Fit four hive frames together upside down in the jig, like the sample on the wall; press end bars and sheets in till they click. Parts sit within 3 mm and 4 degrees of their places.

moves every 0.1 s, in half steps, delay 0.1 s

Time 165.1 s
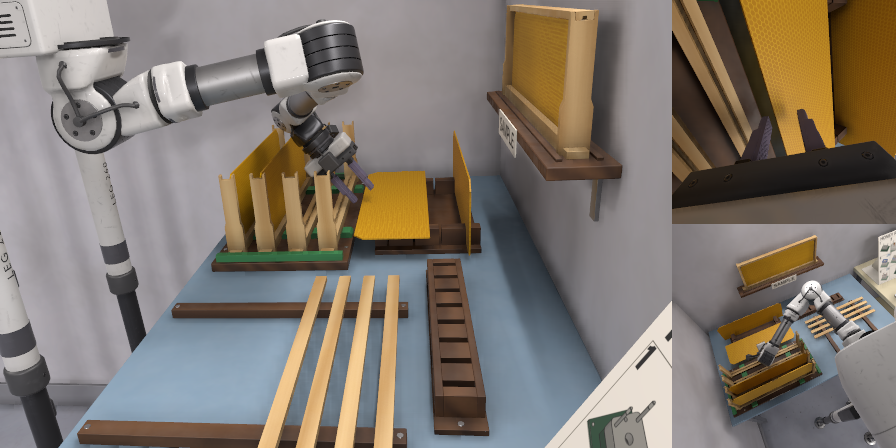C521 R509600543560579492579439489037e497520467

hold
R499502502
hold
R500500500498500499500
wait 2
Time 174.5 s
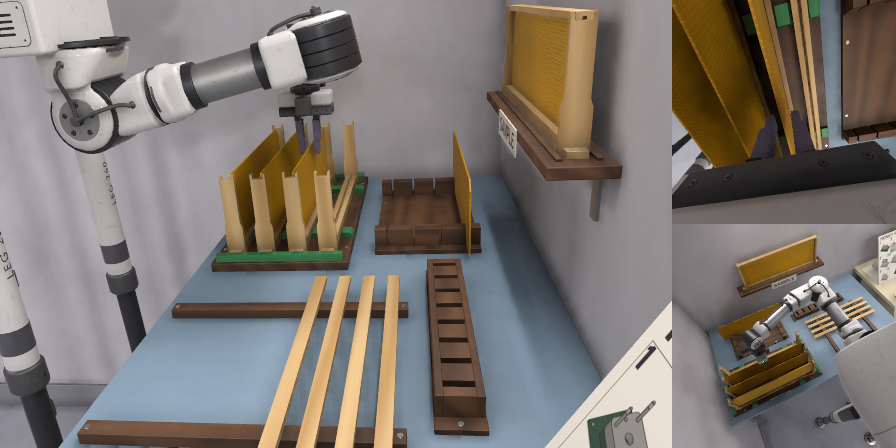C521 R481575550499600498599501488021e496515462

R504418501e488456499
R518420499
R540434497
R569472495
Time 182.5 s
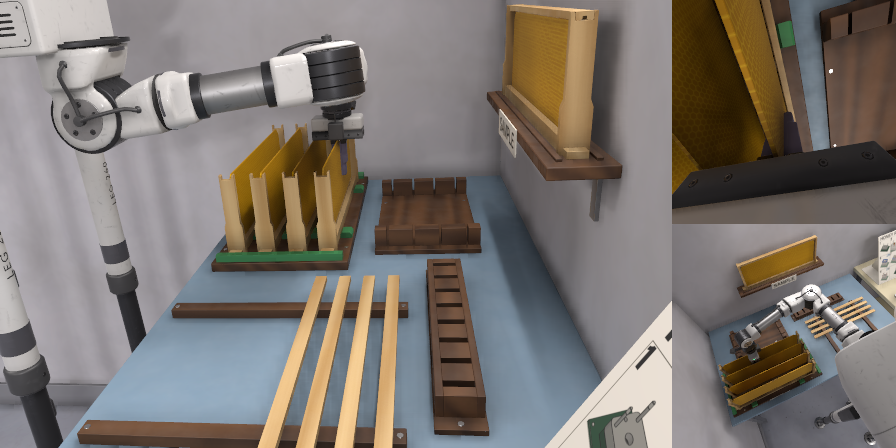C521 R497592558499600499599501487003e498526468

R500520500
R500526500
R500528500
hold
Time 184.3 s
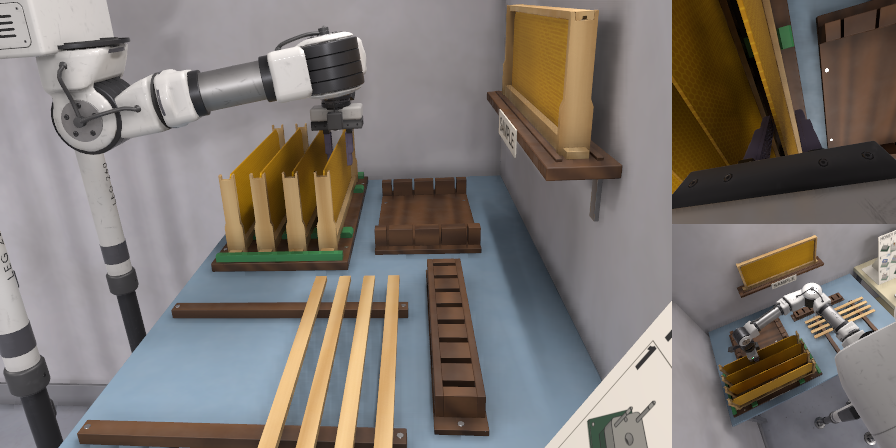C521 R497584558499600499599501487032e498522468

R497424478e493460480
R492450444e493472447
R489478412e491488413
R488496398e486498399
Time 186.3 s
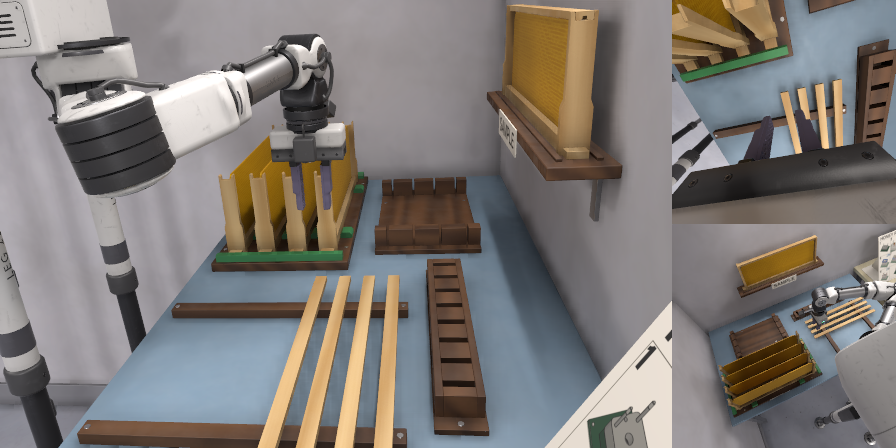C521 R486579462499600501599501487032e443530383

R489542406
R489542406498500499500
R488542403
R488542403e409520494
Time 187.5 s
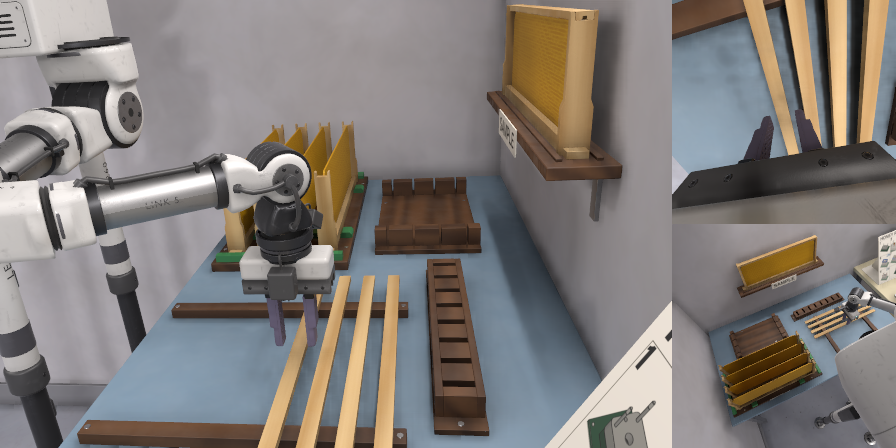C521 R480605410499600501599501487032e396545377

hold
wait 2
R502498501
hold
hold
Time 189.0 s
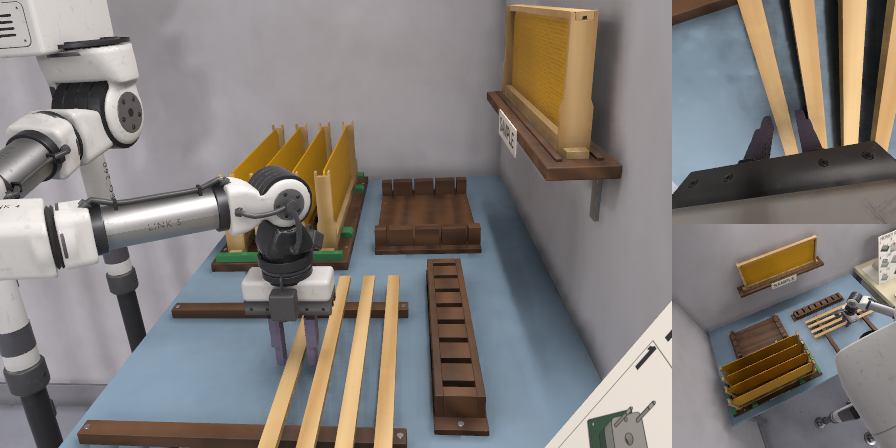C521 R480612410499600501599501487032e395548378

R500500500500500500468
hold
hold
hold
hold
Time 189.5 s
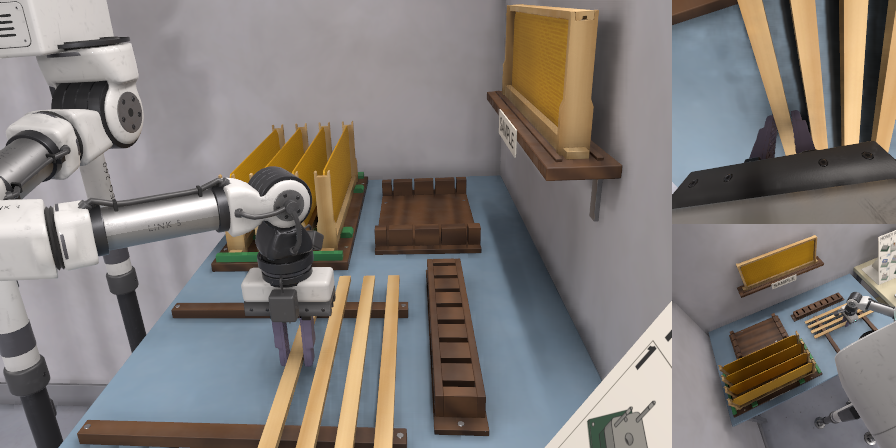C521 R480612410499600501599501487018e395549378

hold
R500494500
R502472501
R502446507
R506422525e520460493
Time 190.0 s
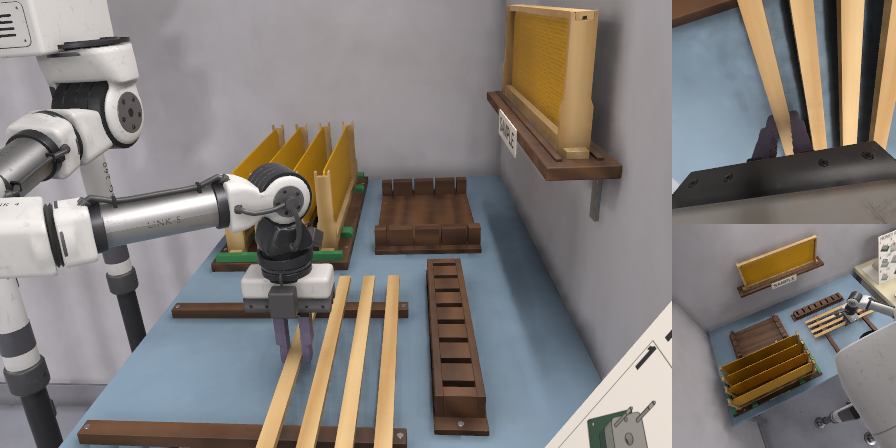C521 R480610410499600501599501487018e395547378

R510410543e536454492
R513408552e543452493
R514410558
R512410560
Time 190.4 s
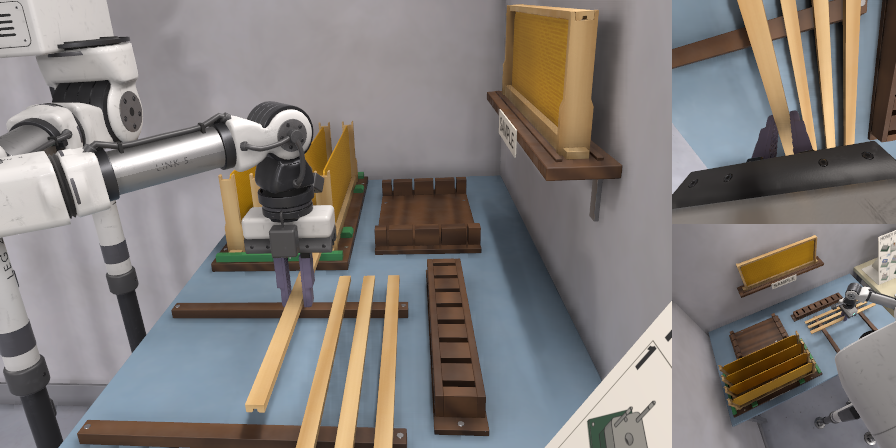C521 R482591418499600500599501487018e402538376

R513412562
R514426574e565446504
R515446587
R513470598
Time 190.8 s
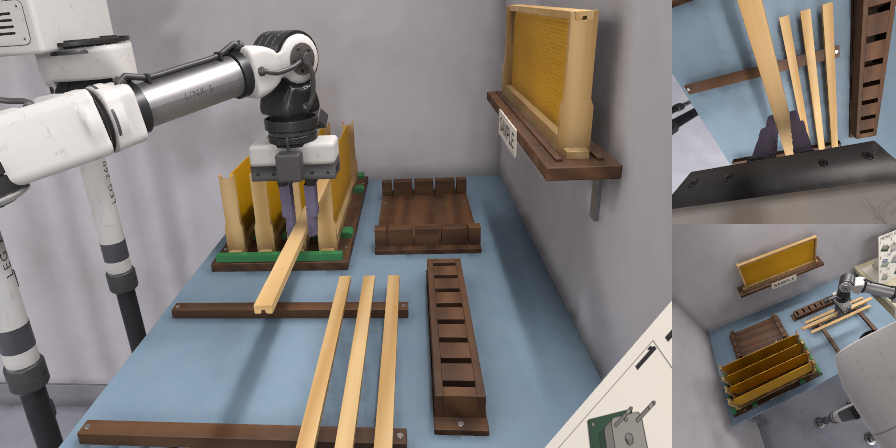C521 R484573433499600500599501487018e415527376

R512488607e597470524
R509498610e600470531
R505500609e599476535
R500498608e599476545
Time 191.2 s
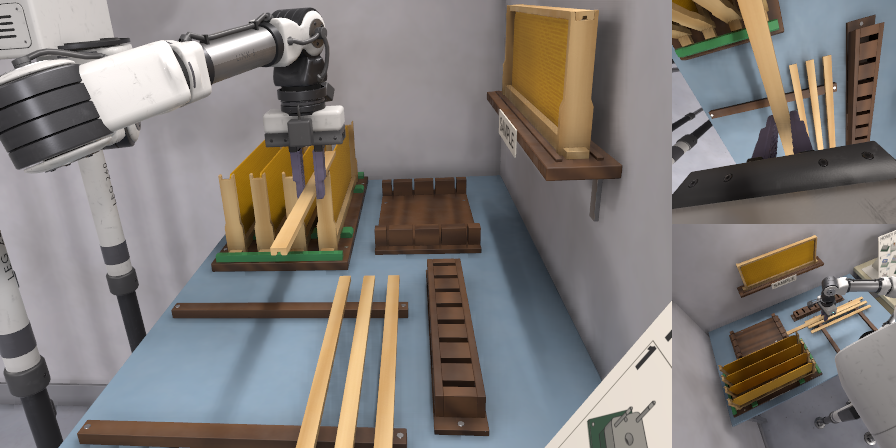C521 R487568455499600499599501487018e436520381

R498498609e599474555
R495498609e597474564
R492498610e594474571
R485498609e588474579
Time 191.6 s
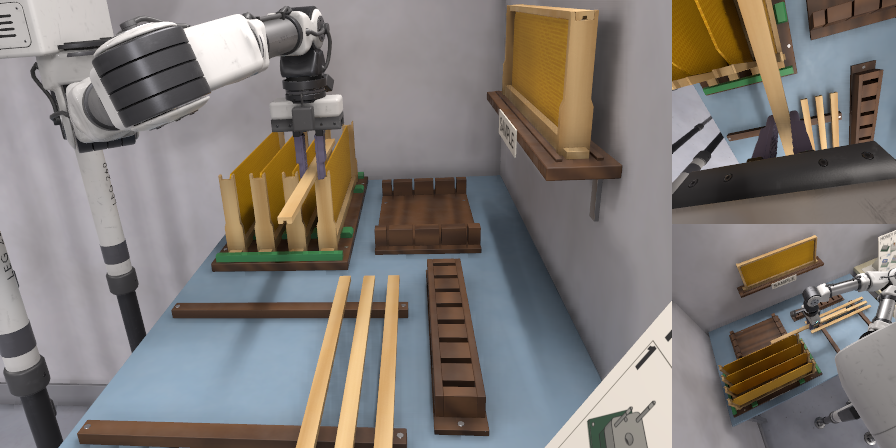C521 R486568479499600499599501487018e458514393

R480498608e580474586
R476498605e572476590
R471498604e566478595
R466498605e560478603
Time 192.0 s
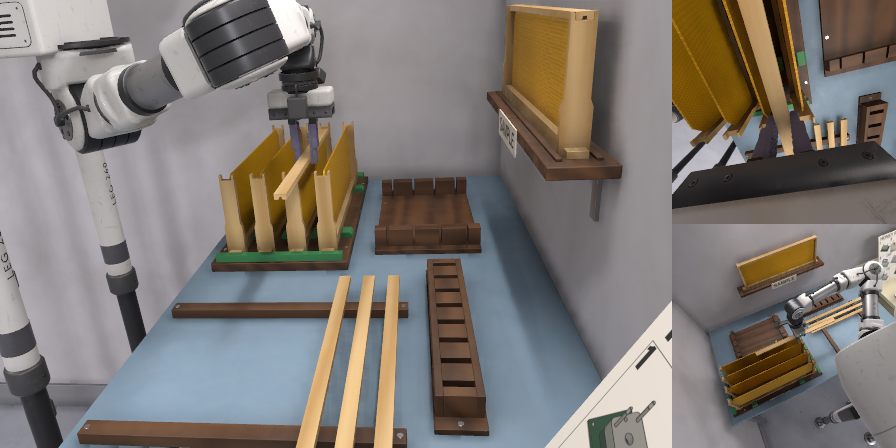C521 R482568503499600499599501487018e476508413

R460498603e551480604
R455498599500498500500e546488605
R450498598e548516609
R446498594e538518612
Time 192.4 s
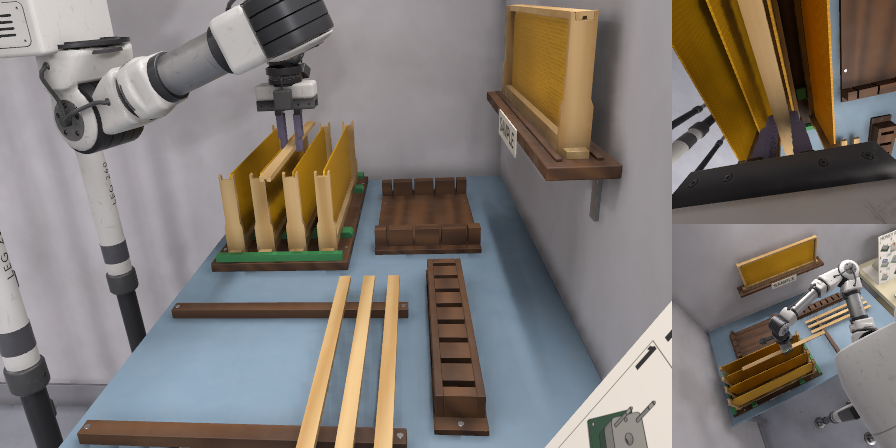C521 R473567525499600499599501488018e488504436

R441500591
R435498586
R435500579
R450514560e499494577
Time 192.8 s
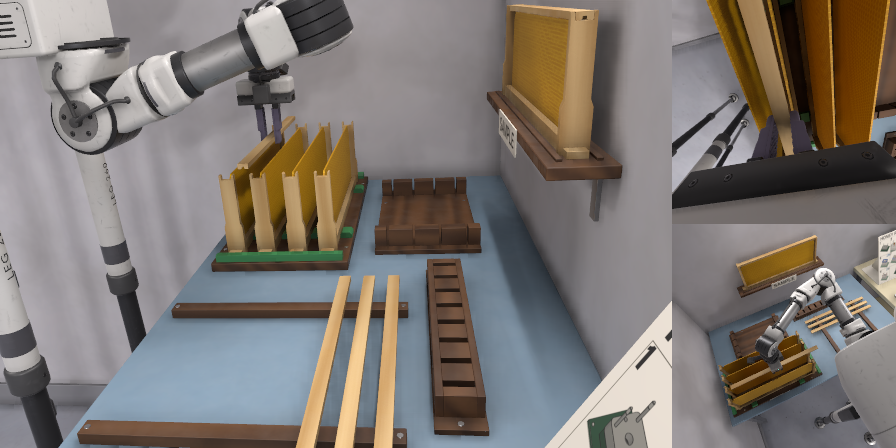C521 R460567545499600498599500488018e494505461

R468524536
R485516516
hold
hold
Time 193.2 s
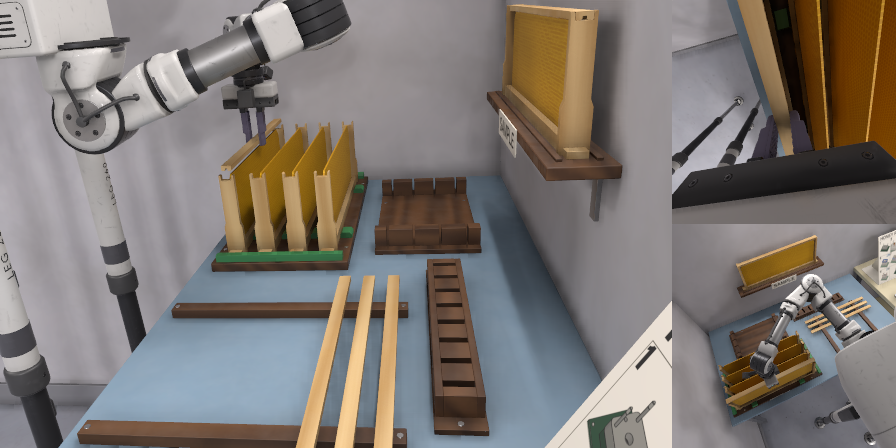C521 R452570554499600499599500488018e493505474

hold
R500500500
R500502500
R498506499
R497510498
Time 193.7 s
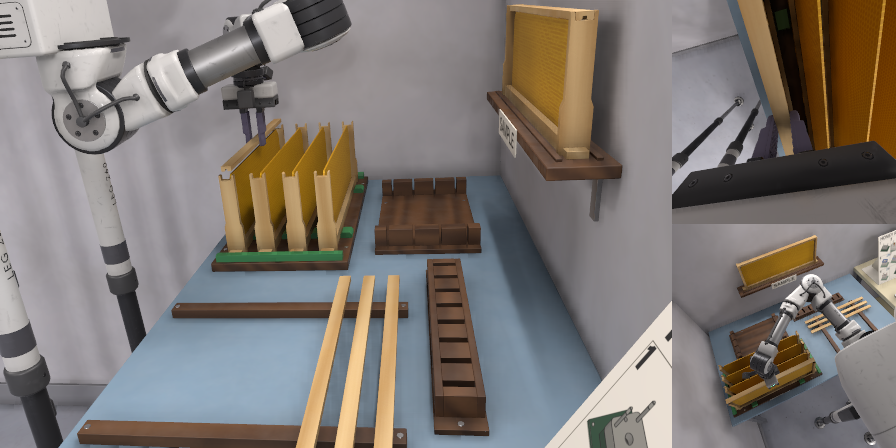C521 R452571554499600499599500488018e493505474

R498514499
R500514500
R500514500
R500512500
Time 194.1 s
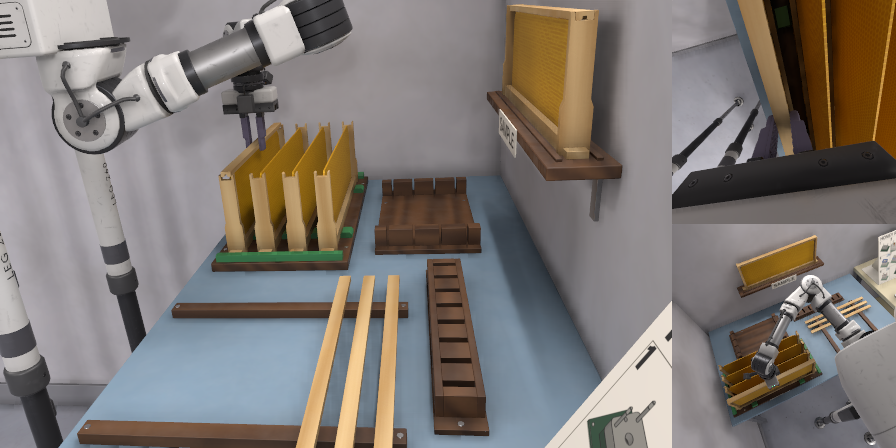C521 R451573554499600499599500488018e494506474

R500506500
R500506500500500500514
hold
hold
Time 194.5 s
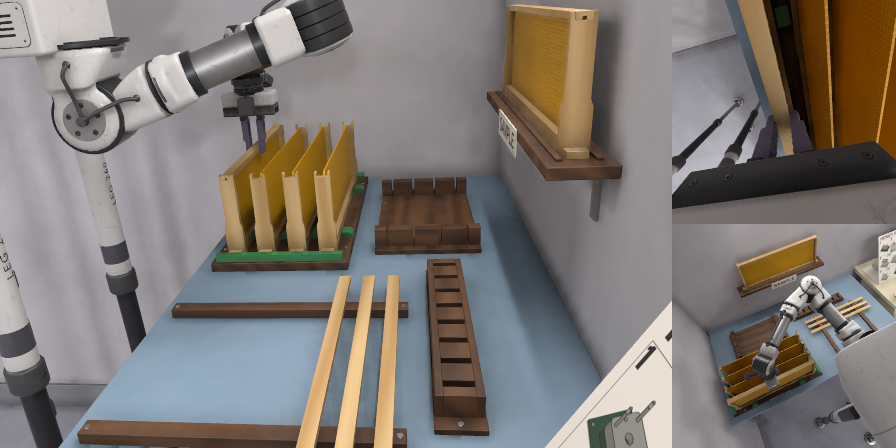C521 R451574554499600499599500488018e494507474

hold
hold
R500498500
R501484498
R505458494
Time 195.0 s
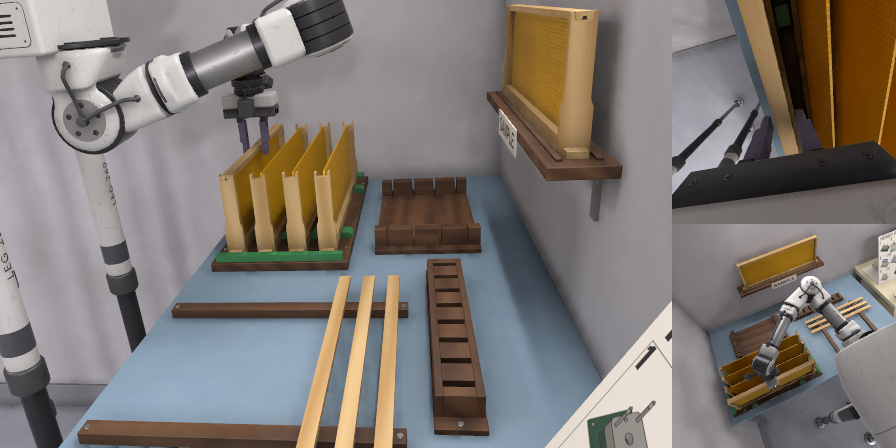C521 R451575554499600499599501488032e494507474

R518452473e495476461
R538466441e497486422
R551484416e496502396
R556496407e491512383
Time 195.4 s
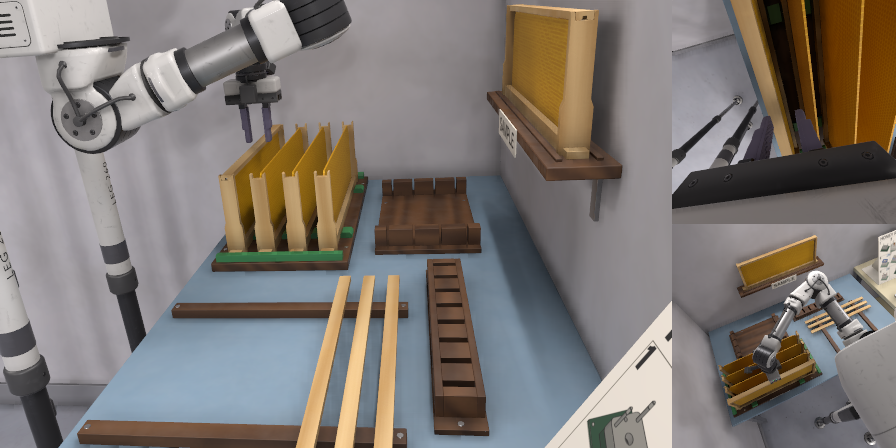C521 R456567547500600499599500488032e493504465

R553502404e484516382
R551504403e476520383
R551504403e467522385
R550504402e458524387
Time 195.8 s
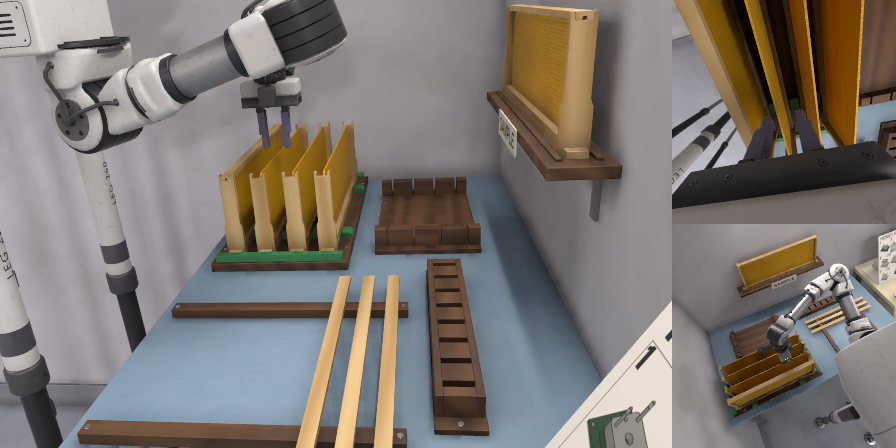C521 R468567527499600500599501488032e490507439

R546502400
R544502400
R542504399
R539506396e428524410
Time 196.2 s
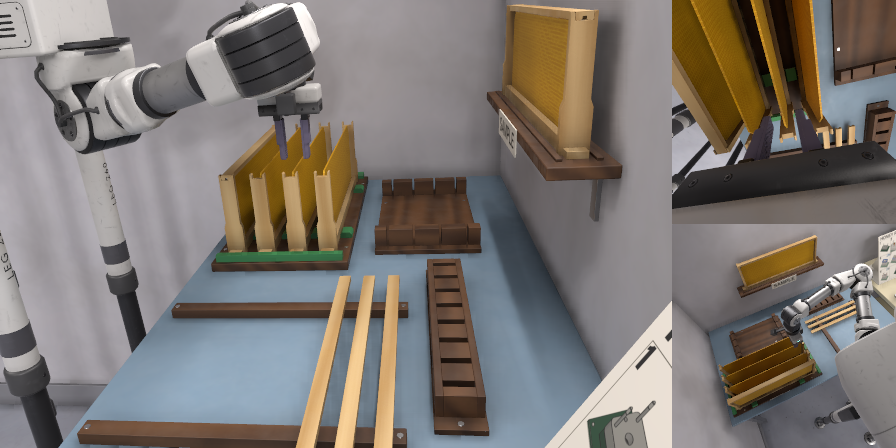C521 R478567505499600500599501488032e479514414

R536510397e423524416
R532522399e423532426
R528534401e421540432
R525540401e421542442
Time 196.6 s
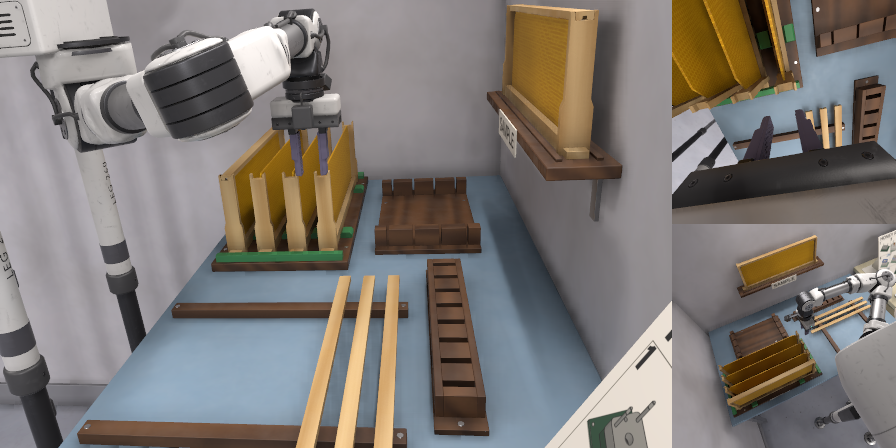C521 R486570482499600500599501488032e462520395

R522542401e417536447
R518542401
R515544401
R511544400
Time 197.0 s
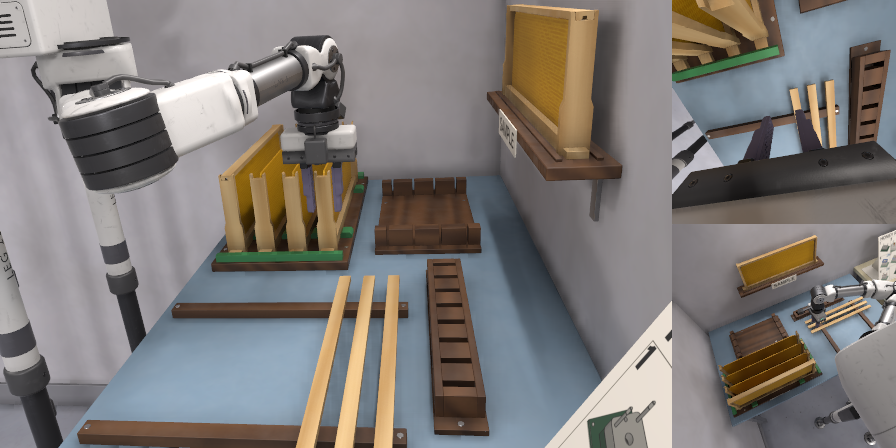C521 R491579461499600500599501488032e444529384

R508542400
R504542400
R500544397e421514485
R496544399e427512490
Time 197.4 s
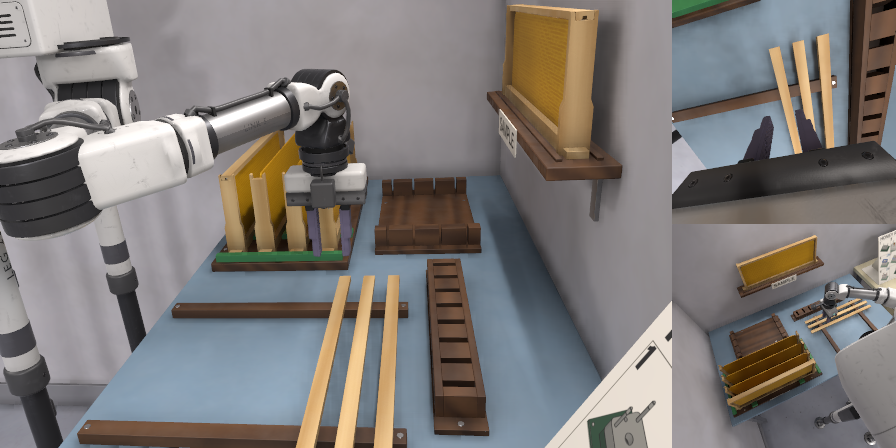C521 R493589439499600501599501488032e426537378

R492542401e430512492
R490542404
R489540416
R490542444
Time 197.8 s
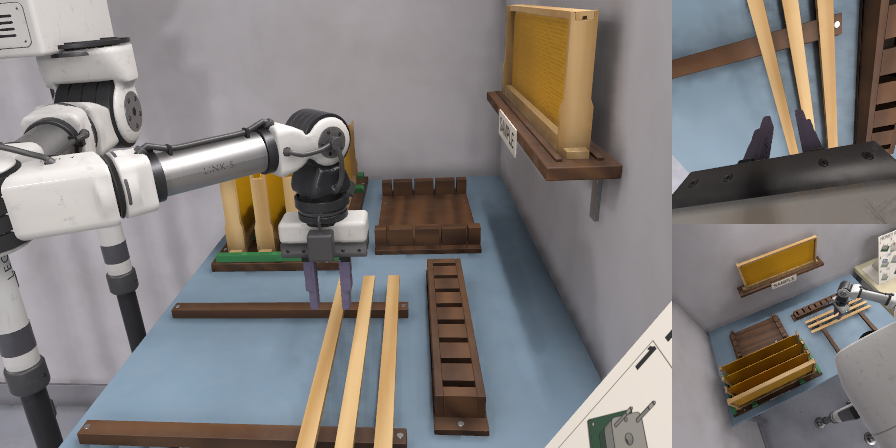C521 R492598417499600501599501488032e411540376

R495530471
R498514489
hold
R500500500
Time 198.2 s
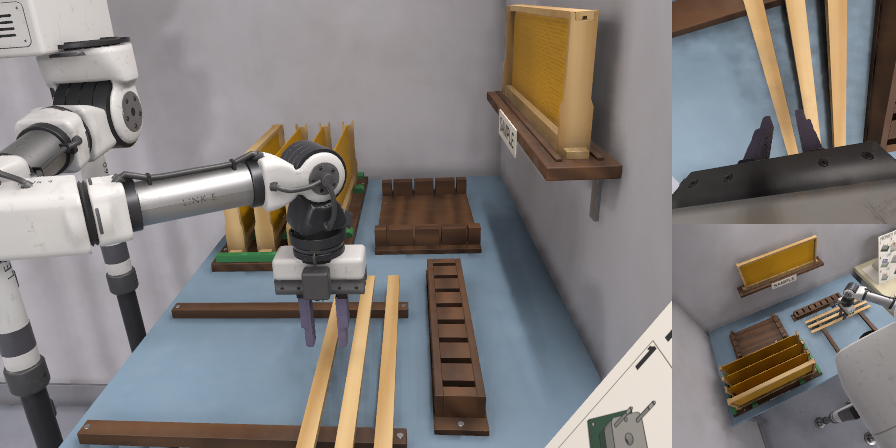C521 R490605409499600501599501488032e406543376

hold
R500506500
R497516500500502500500
R497526500
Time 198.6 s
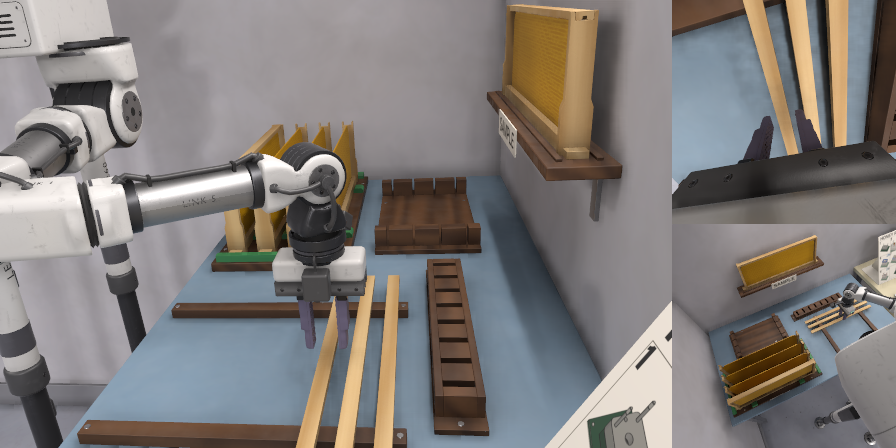C521 R490606409499600501599501488032e406544376

R499532502
R500528500
R500518500
hold
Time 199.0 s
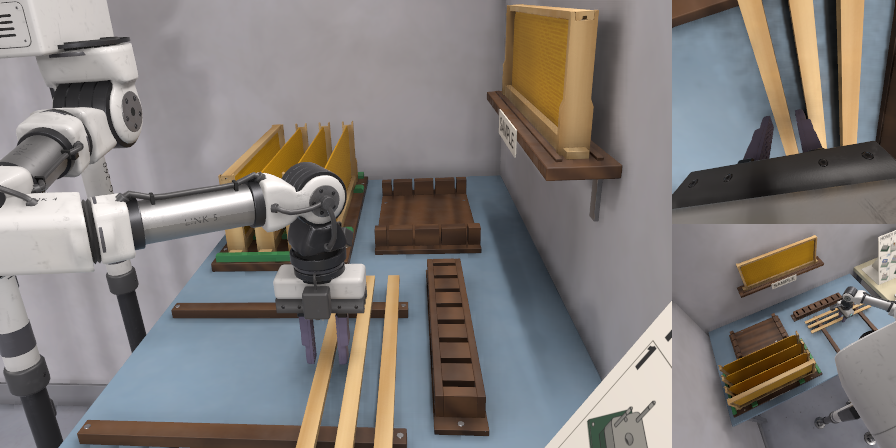C521 R490612409499600501599501487032e406547377

R500502500
R500500500500500500468
hold
hold
hold
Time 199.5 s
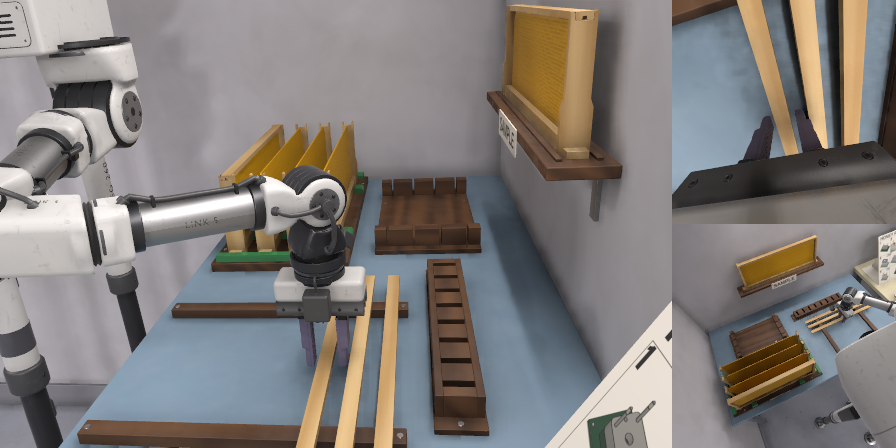C521 R490612409499600501599501487032e406547377

hold
hold
R500496500
R500472503
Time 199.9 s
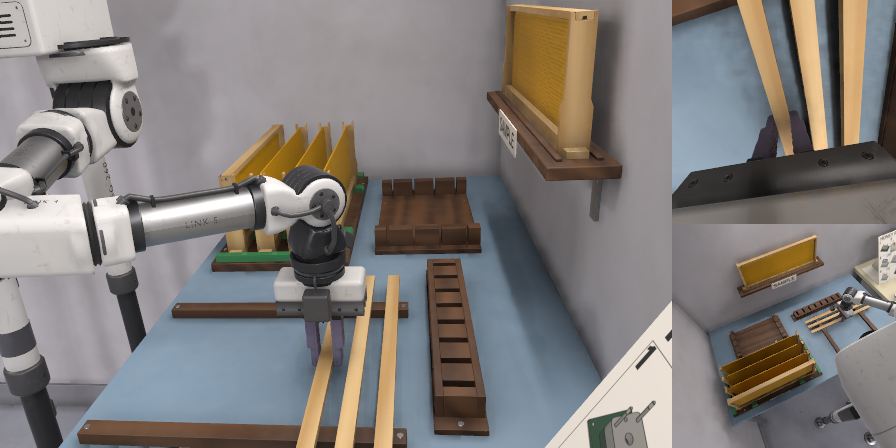C521 R490612409499600501599501487018e406547377

R500442507e505466496
R497422528e511458496
R496410548e522452497
R497408560
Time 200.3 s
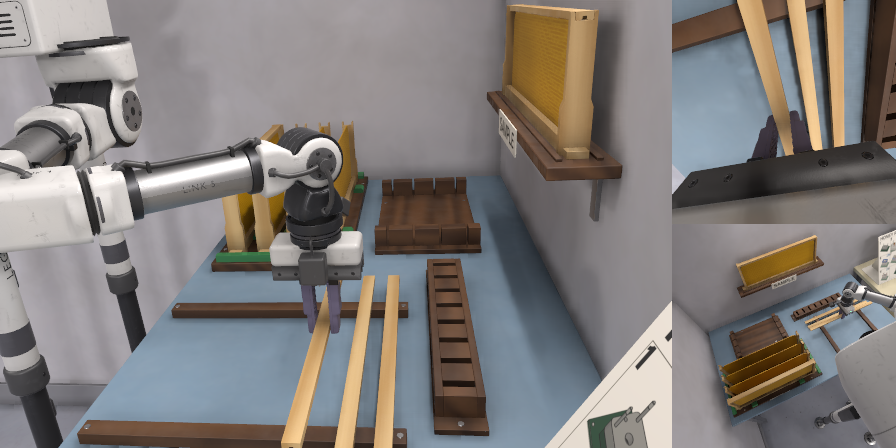C521 R490599413499600500599501487018e406542376

R496408565
R496410565
R495412566e542452504
R495428576e550450508
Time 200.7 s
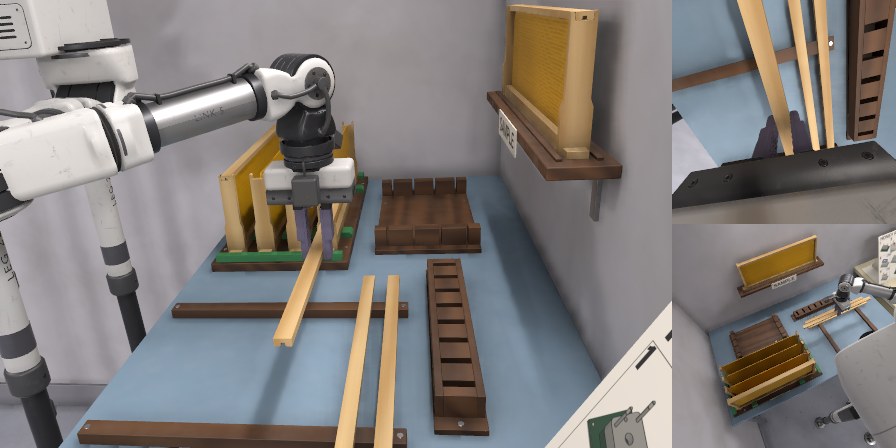C521 R488579427499600500599501487018e413532376

R494446591e560458510
R492470602e571466516
R490488608e580472521
R491498611e589476528
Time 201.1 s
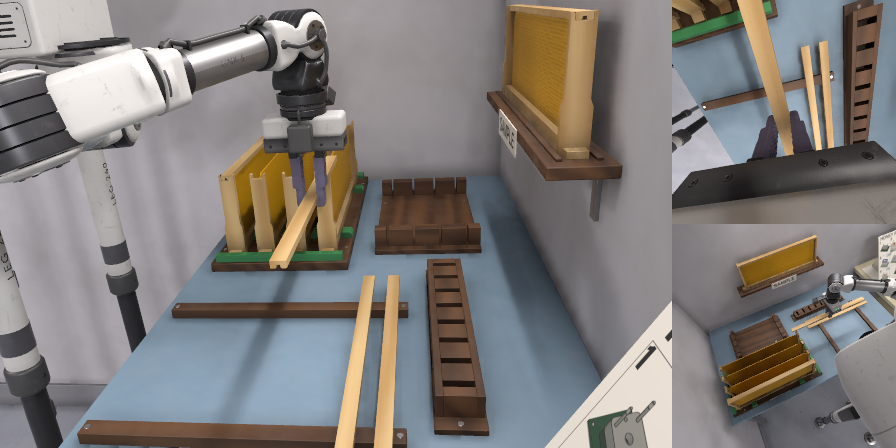C521 R487569447499600499599501487018e426522379

R490500613e593472536
R488500612e596472546
R488498612e599474555
R488496612e599472565
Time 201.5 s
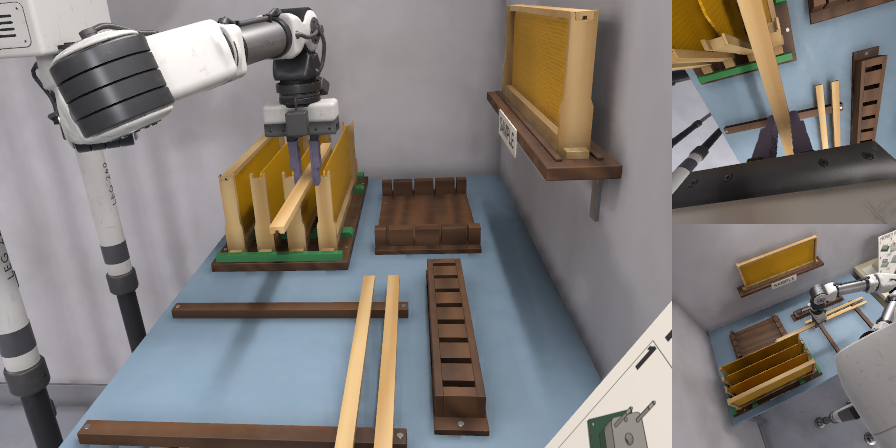C521 R484568472499600499599501487018e447516387

R486498610e596472576
R486498610e590470586
R486498610e585476593
R484498611e578478599
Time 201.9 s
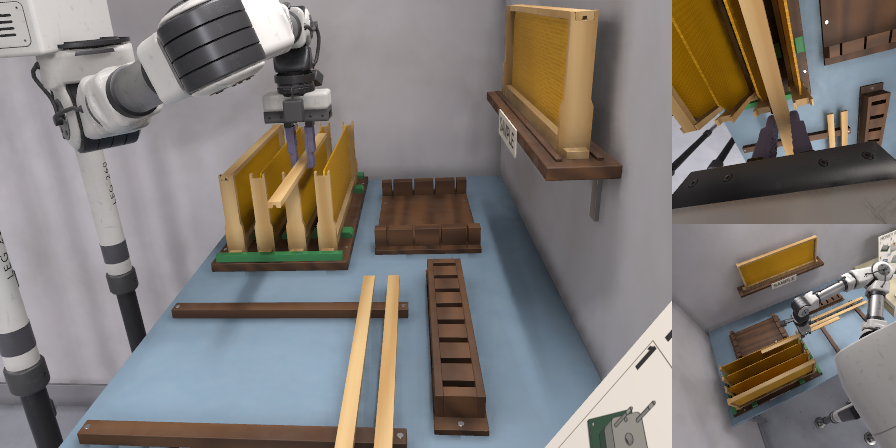C521 R481568496499600499599501487018e468509404

R482498609e568478605
R481498611e559480610
R479498610e552488613
R478498609e553518616
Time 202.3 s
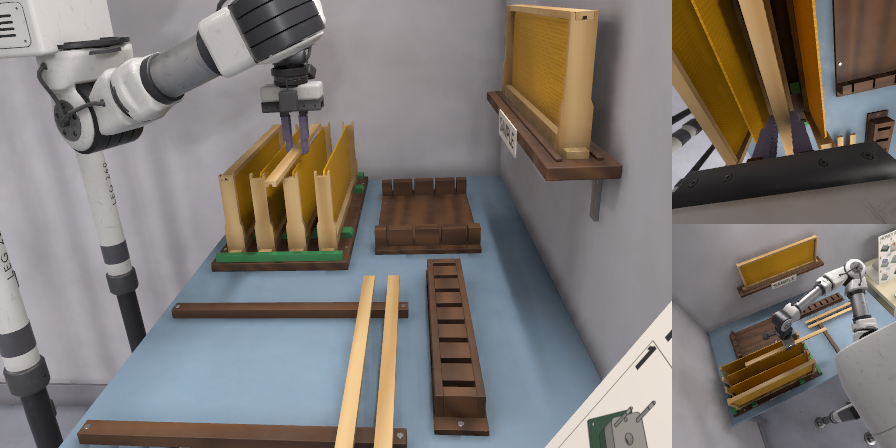C521 R477567520499600499599501487018e484504427

R476498607e546524615
R470500605e529508617
R466502600e515496609
R471512574e507500583
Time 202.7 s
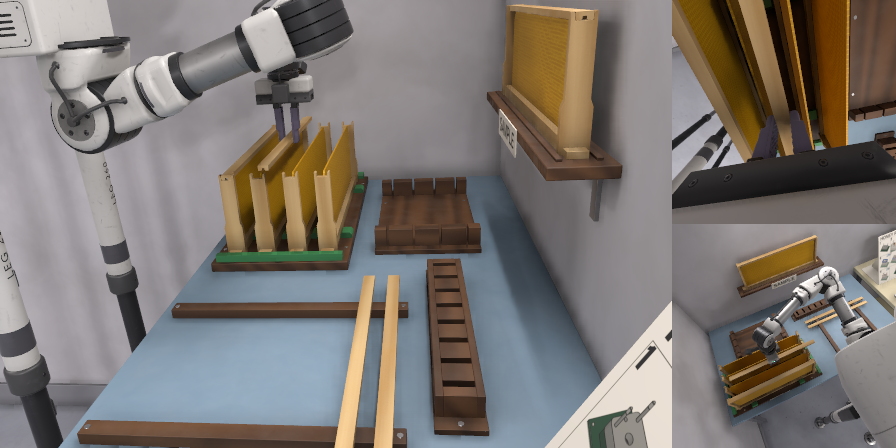C521 R470567543499600499599501487018e493506453

R479522544e504508554
R490518520e502508527
hold
R500500500
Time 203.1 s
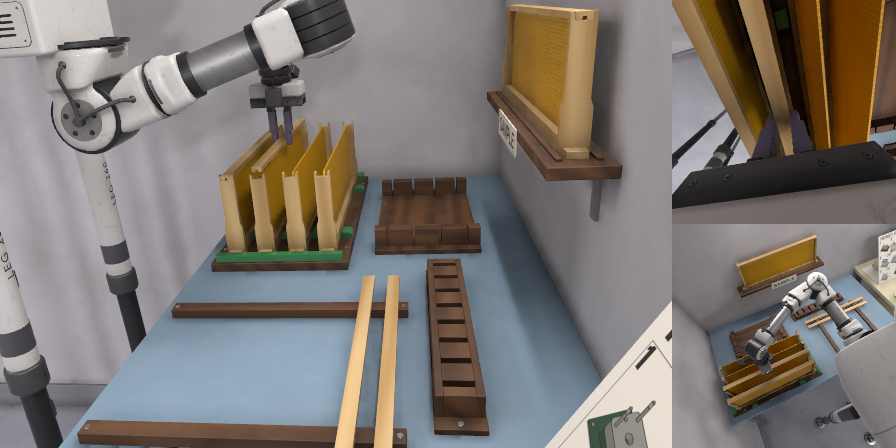C521 R467571552499600499599501487018e494507466

hold
hold
R498500499
R498502499498498499500
R498508499
